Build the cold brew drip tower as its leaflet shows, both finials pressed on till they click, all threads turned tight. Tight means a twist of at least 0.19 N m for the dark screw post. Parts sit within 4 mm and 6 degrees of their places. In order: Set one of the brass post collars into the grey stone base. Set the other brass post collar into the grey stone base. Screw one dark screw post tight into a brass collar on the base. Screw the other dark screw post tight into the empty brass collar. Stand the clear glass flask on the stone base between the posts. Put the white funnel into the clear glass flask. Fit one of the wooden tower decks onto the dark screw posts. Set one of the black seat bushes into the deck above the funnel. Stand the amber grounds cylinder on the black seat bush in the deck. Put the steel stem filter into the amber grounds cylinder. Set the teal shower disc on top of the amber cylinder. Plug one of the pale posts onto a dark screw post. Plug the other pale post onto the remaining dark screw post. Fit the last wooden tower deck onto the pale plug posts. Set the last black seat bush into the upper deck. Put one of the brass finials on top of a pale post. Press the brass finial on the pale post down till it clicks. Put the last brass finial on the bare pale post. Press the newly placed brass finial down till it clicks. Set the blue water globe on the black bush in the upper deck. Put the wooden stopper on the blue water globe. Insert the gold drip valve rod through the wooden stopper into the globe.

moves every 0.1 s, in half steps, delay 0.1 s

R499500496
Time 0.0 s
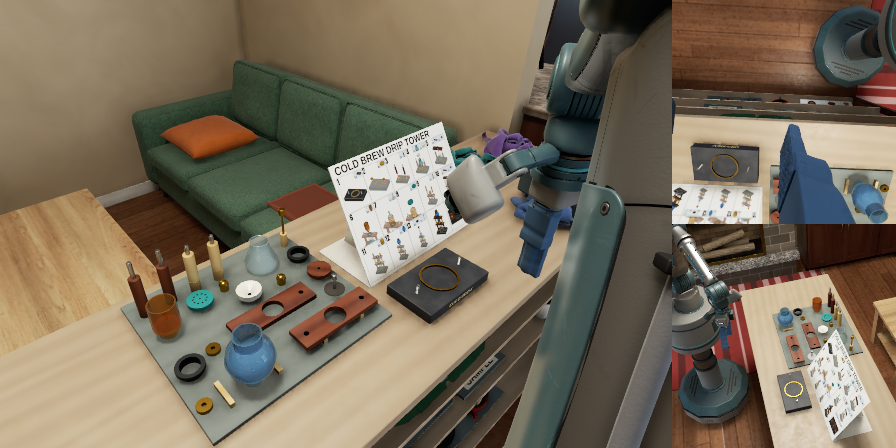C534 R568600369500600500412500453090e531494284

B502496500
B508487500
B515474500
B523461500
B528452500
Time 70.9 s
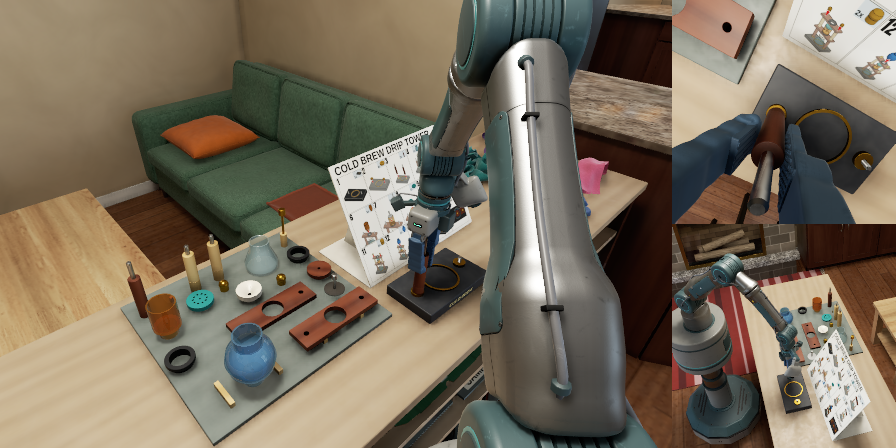C534 R546653436500600500560500580023e544522367

R500498494500502500500
hold
R500498494500502500511
R501498496
hold
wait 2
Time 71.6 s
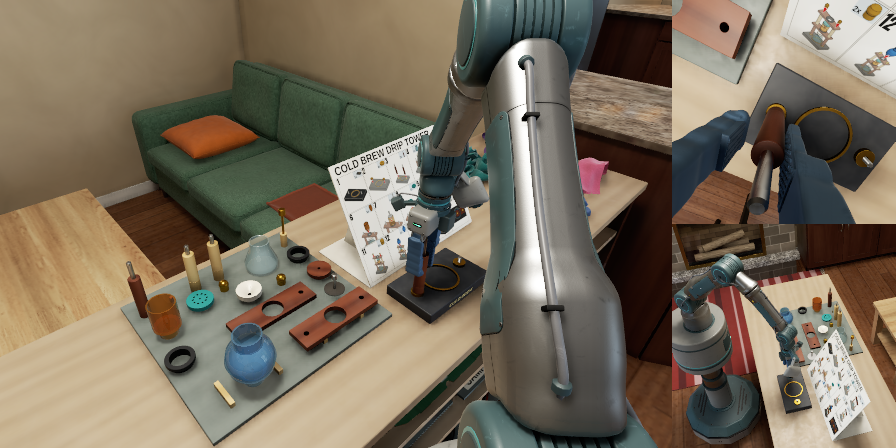C534 R547653436500600500561500579034e544522367

hold
R499494498500498500500
R500488500
R500468500
R499446498500498500500
R497412497500492500500
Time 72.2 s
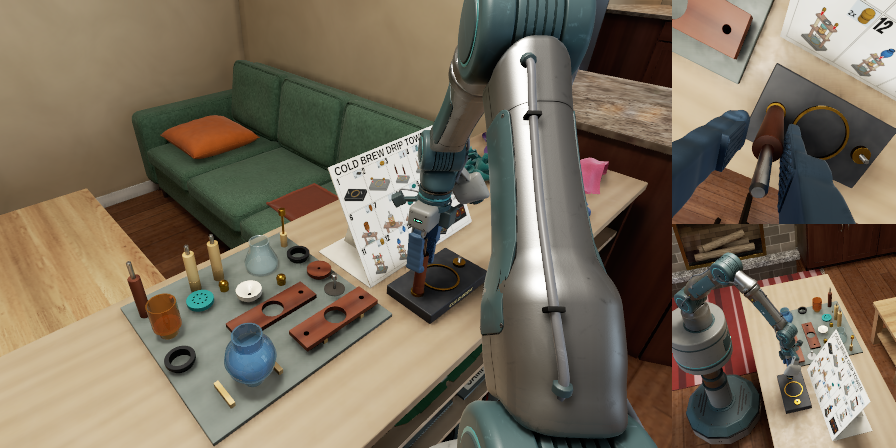C534 R547649436500600500561500579034e544521366

R493390498500484500500
R471380494500464500500
R444390488500442500508
R414418485500426500500
R394448483500420500500
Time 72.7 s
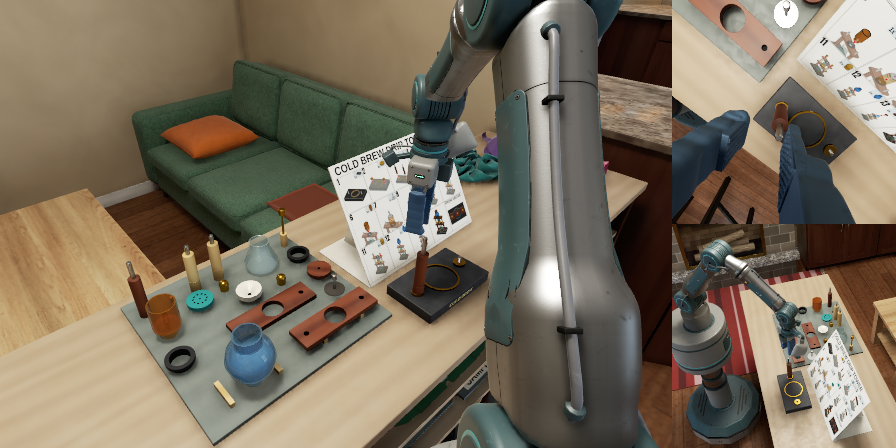C534 R539623435500600500533500594034e541510354

R388474483500418500500
R392486484500418500500
R398494482501418502500
R402498482499416503500
R407502483499416503500
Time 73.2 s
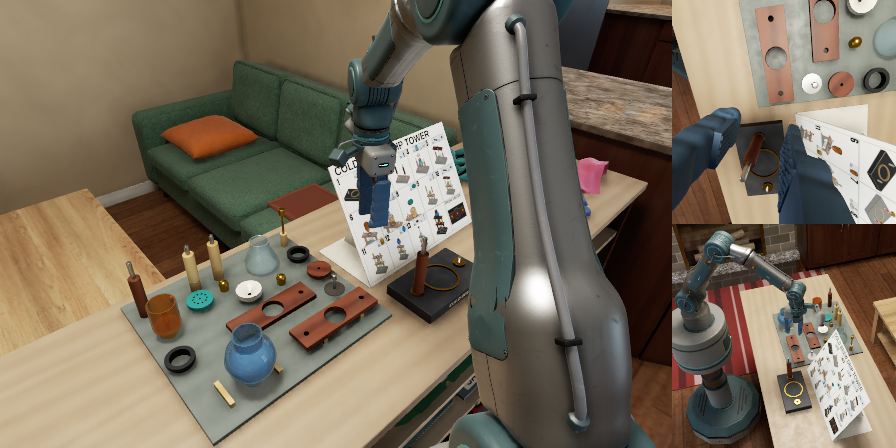C534 R512618432500600500462500592042e530507350

R409506485501418502500
R411508484501418502500
R414508485501418502500
R416510485500418500500
R416510487501418502500
